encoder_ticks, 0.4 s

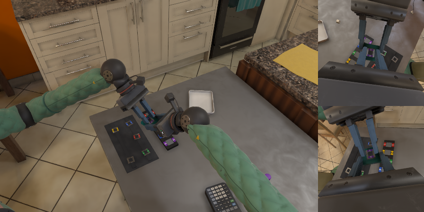R joints 65 73 -71 127 -72 43 -36, 630 -215 907, 19 78 -60, 97 -24 0, 49. L joints 52 15 -51 111 -102 83 -28, 634 -192 918, -13 -68 -72, -97 25 -6, 25. Torso joints 567. Camera 110 -482 1600, 63 29 -72, 41 -91 -1
2788,2875,1235,3491,1232,2534,1643,49,2644,2217,1462,3311,883,2995,1735,25,567

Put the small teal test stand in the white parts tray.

2788,2876,1235,3491,1233,2533,1642,43,2642,2213,1463,3303,896,2999,1742,23,567
